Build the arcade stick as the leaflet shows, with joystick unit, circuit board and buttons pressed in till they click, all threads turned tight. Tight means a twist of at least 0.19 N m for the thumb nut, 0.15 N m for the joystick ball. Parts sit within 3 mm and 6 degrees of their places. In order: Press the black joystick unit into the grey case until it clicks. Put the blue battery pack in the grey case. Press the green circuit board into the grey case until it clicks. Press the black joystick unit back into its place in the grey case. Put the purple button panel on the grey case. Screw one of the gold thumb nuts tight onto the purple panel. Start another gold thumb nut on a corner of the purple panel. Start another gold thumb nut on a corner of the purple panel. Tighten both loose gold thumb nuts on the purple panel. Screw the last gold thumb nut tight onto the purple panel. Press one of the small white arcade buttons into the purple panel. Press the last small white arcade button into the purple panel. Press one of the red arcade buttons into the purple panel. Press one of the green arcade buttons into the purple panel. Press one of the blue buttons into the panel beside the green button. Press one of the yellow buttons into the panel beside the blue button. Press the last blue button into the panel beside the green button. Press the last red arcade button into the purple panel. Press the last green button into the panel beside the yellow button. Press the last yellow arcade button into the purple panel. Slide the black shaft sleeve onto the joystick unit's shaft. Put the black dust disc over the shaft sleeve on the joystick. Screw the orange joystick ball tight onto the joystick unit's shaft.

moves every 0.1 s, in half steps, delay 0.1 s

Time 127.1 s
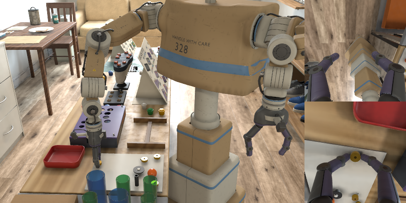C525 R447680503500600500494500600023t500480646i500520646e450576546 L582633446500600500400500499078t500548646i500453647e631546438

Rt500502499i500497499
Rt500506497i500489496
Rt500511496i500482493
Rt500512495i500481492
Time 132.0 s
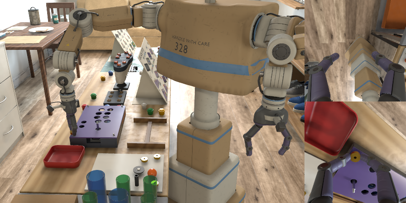C525 R416667539500600500454500589019t500482645i500518646e429563581 L582633446500600500400500499078t500548646i500453647e631546438

R502500502498544500500
R502498502500582500500
R502498502500604500500
R504498502500606500500
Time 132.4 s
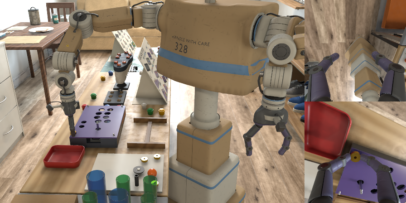C525 R416667539500600500483500599019t500483645i500518646e429565582 L582633446500600500400500499078t500548646i500453647e631546438

R504498502500608500500
R504498502500606500500
R504498502500608500500
R504498504500608500500
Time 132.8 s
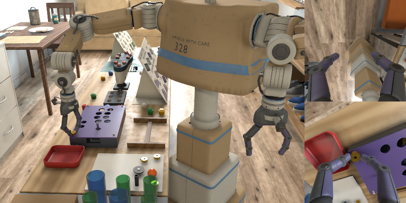C525 R416667539500600500557500582019t500482645i500518646e429569584 L582633446500600500400500499078t500548646i500453647e631546438

R504498502500610500500
R504498502500608500500e502510498
R504498502500608500500
R504498502500608500500
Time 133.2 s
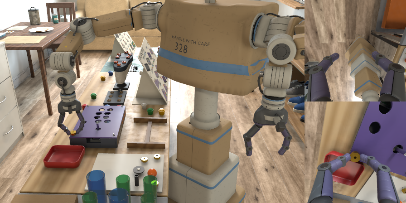C525 R416667540500600500598500518019t500482645i500517646e429572585 L582633446500600500400500499078t500548646i500453647e631546438

R504498502500608500500
R504498502500610498500
R506498502500606498500
R506498502500608500500
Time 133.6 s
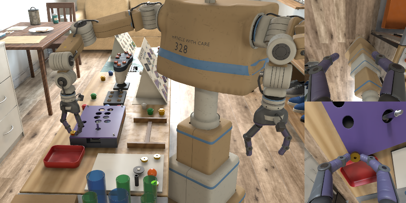C525 R416667540500600500577500436019t500482645i500517646e430576586 L582633446500600500400500499078t500548646i500453647e631546438

R504498502500610500500e502508496
R504498500500610500500e500500492
R504498500500606500500
R506498500500608500500e501500490
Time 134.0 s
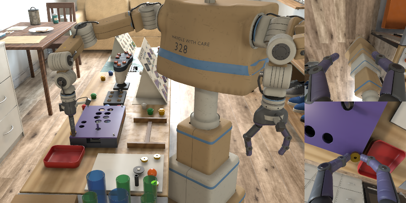C525 R416667539500600500519500402019t500482645i500517646e430577586 L582633446500600500400500499078t500548646i500453647e631546438

R504498500500606500500
R504498500500608500500e502502494
R504498500500608500500e502500496
R504498500500610500500
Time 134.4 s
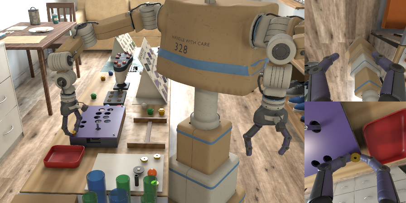C525 R416667539500600500445500417019t500483645i500518646e430577586 L582633446500600500400500499078t500548646i500453647e631546438

R504498500500606500500
R504498500498602500500
R504498500498564500500
R504498500500526500500
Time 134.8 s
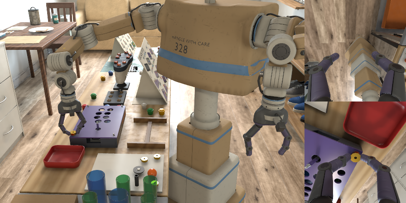C525 R416667539500600500402500478019t500483645i500518646e430579587 L582633446500600500400500499078t500548646i500453647e631546438

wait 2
Rt500508497i500486495
Rt500503499i500495499
Rt500499500i500501500
Rt500497500i500503500
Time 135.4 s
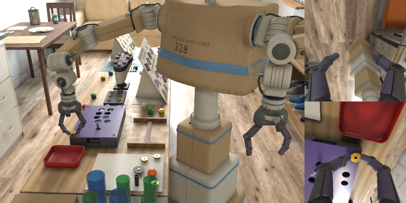C525 R417667539500600500401500490020t500483645i500519646e431580586 L582633446500600500400500499078t500548646i500453647e631546438

Rt500495500i500504500
hold
hold
Rt500498500
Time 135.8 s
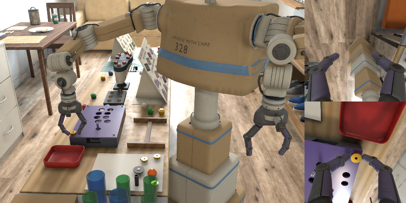C525 R417668539500600500401500489029t500478645i500524647e431580586 L582633446500600500400500499078t500548646i500453647e631546438

Rt500498501
R500496504i500501500
R500496504500494500500t500498500
R500496502500458500500t500499500
R502496502500418500500e498484496
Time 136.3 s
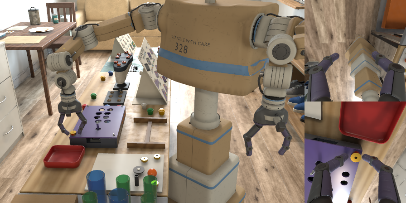C525 R417667539500600500401500484032t500475646i500524647e431579587 L582633446500600500400500499078t500548646i500453647e631546438

R502496502500398500500
R502496502500394500500
R502498500498392500500
R502498502500390500500
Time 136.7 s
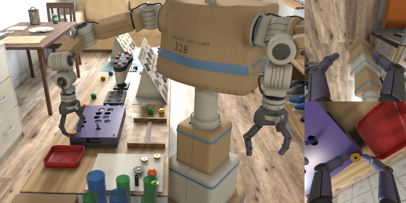C525 R417667539500600500444500417033t500475646i500524647e430576586 L582633446500600500400500499078t500548646i500453647e631546438

R500498502500390500500
R502498502500392500500e499482490
R502496502500394500500
R502496502500394500500
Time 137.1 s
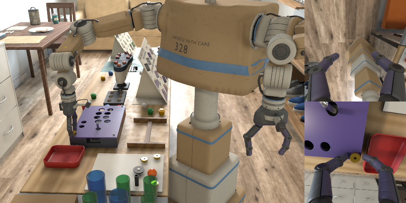C525 R417667540500600500510500400033t500475646i500524647e429574585 L582633446500600500400500499078t500548646i500453647e631546438

R502498502500392500500
R500498502500394500500
R500496502500392500500
R502496502500392500500e499480484
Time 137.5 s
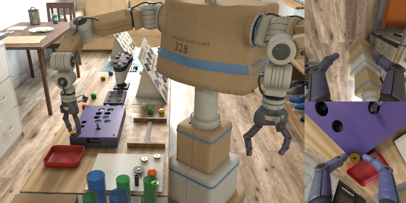C525 R416667539500600500583500444033t500475646i500524647e429570584 L582633446500600500400500499078t500548646i500453647e631546438

R502496500500394500500
R502496500500392500500
R502498502500390500500
R502498504500394500500
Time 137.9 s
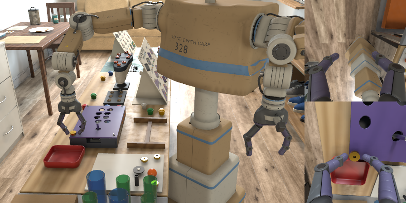C525 R417667539500600500600500509033t500475646i500524647e429567583 L582633446500600500400500499078t500548646i500453647e631546438

R500496502500394500500
R502498502498394500500
R502498502498394500500
R502498502500392500500e502500494
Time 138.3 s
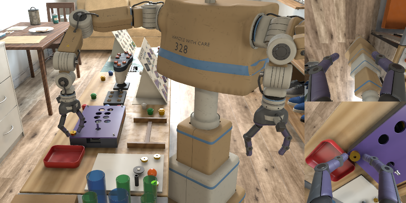C525 R417667539500600500565500576033t500475646i500525647e429564581 L582633446500600500400500499078t500548646i500453647e631546438

R500496500500394500500
R502498502500394500500e502504498
R502496502500392500500
R502498504500392500500e500504496
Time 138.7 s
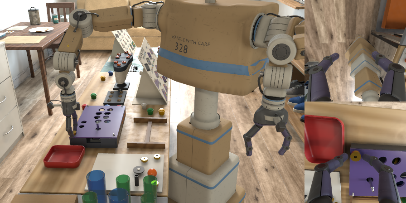C525 R417667539500600500494500600033t500475646i500524647e429564581 L582633446500600500400500499078t500548646i500453647e631546438

R500496500498392500500
R502498502500392500500e502504498
R502496502500392500500
R502500504500400500500
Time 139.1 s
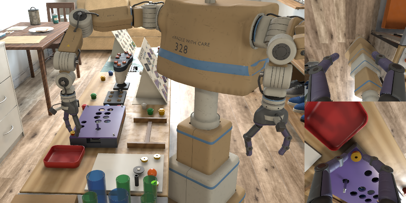C525 R417667539500600500426500567033t500475646i500525647e429563581 L582633446500600500400500499078t500548646i500453647e631546438

R500502502498434500500
R500506502
R502504502500496500500
hold
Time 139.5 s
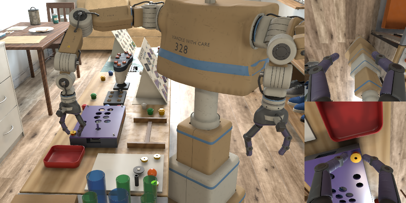C525 R417668539500600500406500534033t500475646i500525647e429563580 L582633446500600500400500499078t500548646i500453647e631546438

hold
R500500502
hold
Rt500499501
R500496502
R500492502
Rt500499500
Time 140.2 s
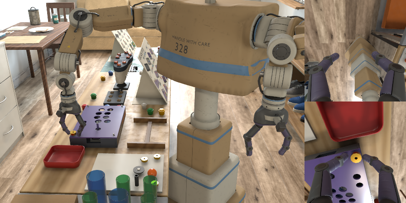C525 R416668539500600500406500533033t500475646i500525647e429563580 L582633446500600500400500499078t500548646i500453647e631546438

hold
hold
Rt500506500i500495500
hold
Rt500506500i500495500
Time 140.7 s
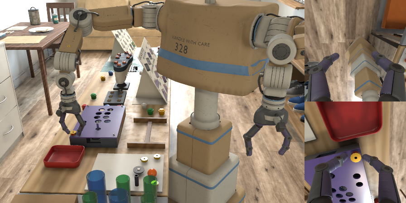C525 R416668539500600500406500534032t500476646i500524647e429562580 L582633446500600500400500499078t500548646i500453647e631546438

Rt500506500i500498500
Rt500506500i500500499
Rt500505498i500492498
Rt500508496i500484495
Rt500512494i500478492
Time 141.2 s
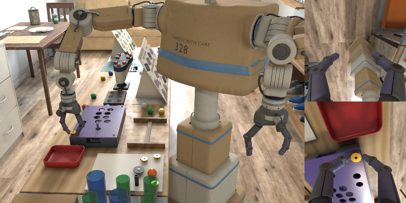C525 R417668539500600500406500534023t500482647i500522647e429562580 L582633446500600500400500499078t500548646i500453647e631546438

R502498502500524500500i500480492
R502496502500566500500t500514495
R502496502500596500500t500513495
R502496502500606500500i500481493
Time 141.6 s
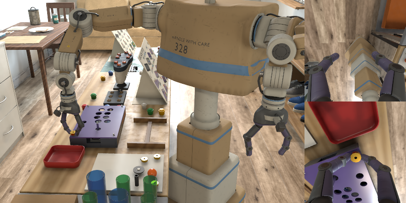C525 R416668539500600500421500561020t500483646i500519646e429564581 L582633446500600500400500499078t500548646i500453647e631546438

R502496502500608500500
R502498502500610500500
R500496502500610502500
R502496502500608500500
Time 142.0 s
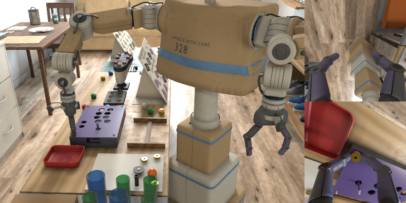C525 R416668539500600500486500599019t500483646i500519646e429568583 L582633446500600500400500499078t500548646i500453647e631546438

R502496502500608500500
R502496504500610500500
R502496504500608500500e500510496
R502496504500608500500
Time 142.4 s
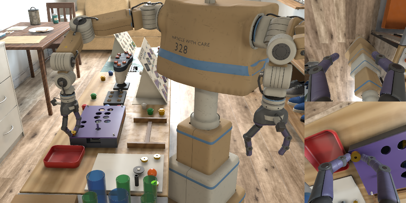C525 R416668539500600500553500585019t500483646i500518646e429571584 L582633446500600500400500499078t500548646i500453647e631546438

R502496504500608500500
R502496504500608500500
R502496504500610500500
R504496504500610500500
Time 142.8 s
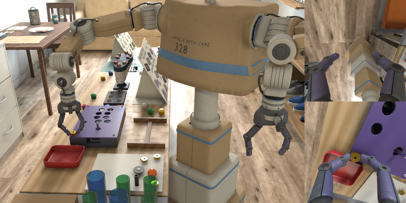C525 R416668539500600500597500523019t500482646i500518646e429573586 L582633446500600500400500499078t500548646i500453647e631546438

R504496502500608500500
R504496502500608500500
R504496502500608500500
R504496502500608500500e501500490
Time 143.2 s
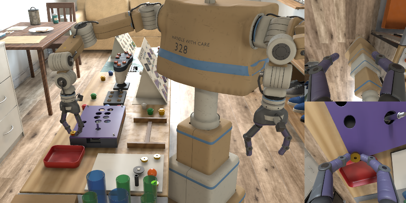C525 R416668540500600500585500447019t500482646i500518646e430577587 L582633446500600500400500499078t500548646i500453647e631546438

R504496502500608500500
R504496502500608500500e500496492
R504496502500610500500
R504496502500610500500e500496494
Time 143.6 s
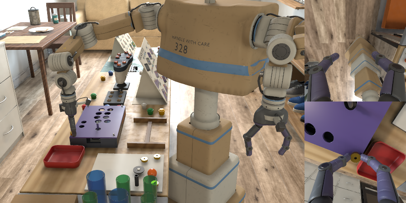C525 R416668540500600500523500403019t500483646i500518646e430577587 L582633446500600500400500499078t500548646i500453647e631546438

R504496502498610500500
R504496500498608500500e500498496
R504496500500608500500
R502496500500606500500e502502492
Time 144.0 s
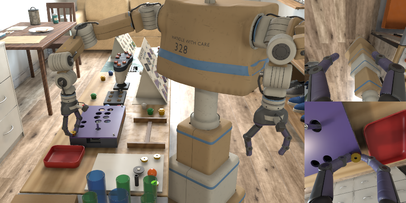C525 R417668540500600500439500421019t500483646i500519646e430577586 L582633446500600500400500499078t500548646i500453647e631546438

R502496500500610500500
R502496500498610500500
R502496502500588500500
R502496502500546500500
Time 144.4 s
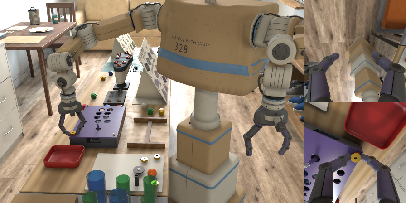C525 R417668539500600500403500477019t500483646i500519646e430579587 L582633446500600500400500499078t500548646i500453647e631546438

hold
hold
Rt500509497i500485495
Rt500503499i500495499
Rt500499500i500501500
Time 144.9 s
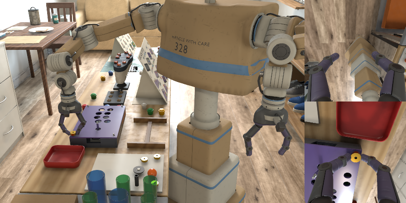C525 R416668539500600500400500497020t500483646i500519647e431580587 L582633446500600500400500499078t500548646i500453647e631546438

Rt500497500i500503500
Rt500495500i500505500
Rt500493500i500505500
Rt500495500i500503500
hold
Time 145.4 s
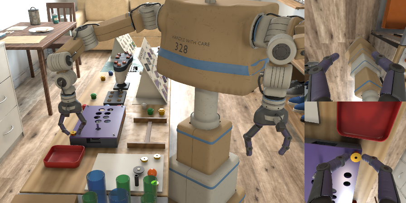C525 R417668539500600500400500497030t500478646i500524647e431580587 L582633446500600500400500499078t500548646i500453647e631546438

hold
hold
R500498502500492500500
R500498502500456500500
R502496502500418500500
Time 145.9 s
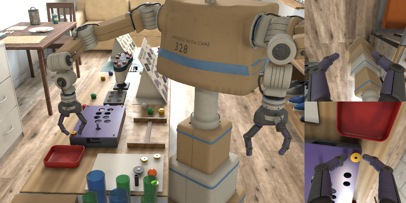C525 R416668539500600500400500491033t500475646i500525647e431579586 L582633446500600500400500499078t500548646i500453647e631546438

R502496502500398500500e496480494
R502496502500390500500
R502498502500390500500
R502498502500390500500
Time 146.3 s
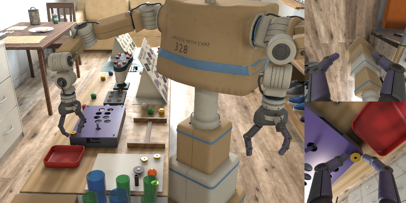C525 R416668539500600500425500434033t500475646i500525647e430576586 L582633446500600500400500499078t500548646i500453647e631546438

R500496502500390500500
R502496502500390500500
R502498500500392498500
R502498502500392500500
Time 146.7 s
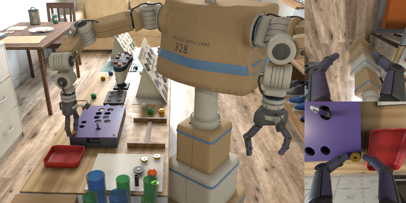C525 R416668540500600500504500400033t500475646i500525647e429574585 L582633446500600500400500499078t500548646i500453647e631546438

R502496502500390500500e499480488
R502496504500394500500
R500496502500392500500
R502498502500390500500
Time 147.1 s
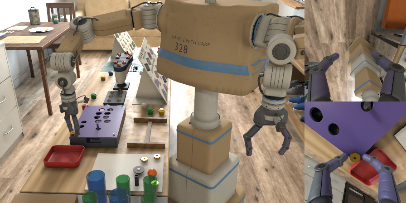C525 R416668540500600500574500432033t500475646i500525647e429570584 L582633446500600500400500499078t500548646i500453647e631546438

R502498502500392500500
R502498500500394500500
R502498502500392500500e501480484
R502496502500390500500
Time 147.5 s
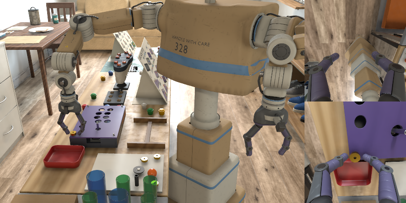C525 R417668539500600500600500504033t500475646i500525647e429567582 L582633446500600500400500499078t500548646i500453647e631546438

R502496502500390500500
R502496502500394500500
R502498502500394500500e502496492
R500498502500392500500
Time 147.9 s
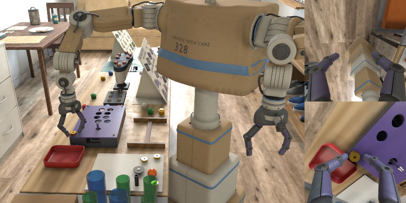C525 R417668540500600500575500567033t500475646i500525647e429564581 L582633446500600500400500499078t500548646i500453647e631546438

R500498502500392500500e502502496
R500496502498390500500e498506500
R502498504500390500500
R502496502500392500500e502500496
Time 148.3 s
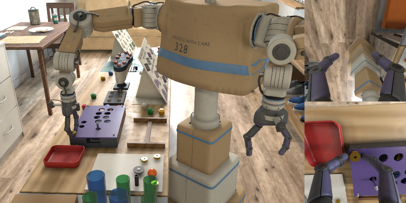C525 R416668540500600500505500600034t500475646i500525647e429564581 L582633446500600500400500499078t500548646i500453647e631546438

R502496500500392500500
R502498502500392500500e500506496
R502498502500392500500
R500498504500396500500
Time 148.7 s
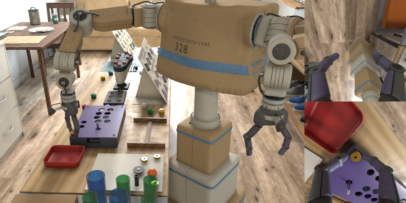C525 R417668539500600500434500575034t500475646i500525647e429563581 L582633446500600500400500499078t500548646i500453647e631546438

R500496500498434500500
R502498502498474500500
R502498502500496500500
hold
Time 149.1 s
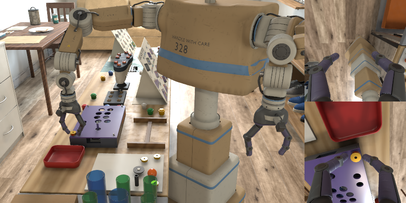C525 R416668539500600500406500534034t500475646i500525647e429562580 L582633446500600500400500499078t500548646i500453647e631546438

hold
Rt500505500i500494500
hold
Rt500505500i500494500
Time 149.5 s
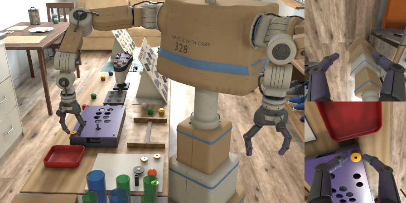C525 R416668539500600500406500534032t500476646i500524647e429562580 L582633446500600500400500499078t500548646i500453647e631546438

Rt500505500i500497500
Rt500505500i500499499
Rt500501500i500497499
Rt500505498i500489496
Rt500509496i500481494
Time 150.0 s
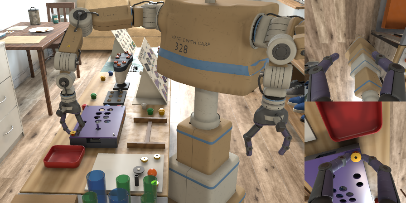C525 R417668539500600500406500535023t500481646i500521647e429562580 L582633446500600500400500499078t500548646i500453647e631546438

R502496502500508500500t500513495i500478492
R502496502500544500500t500512495
R502496502500584500500t500513495
R502496502500604500500
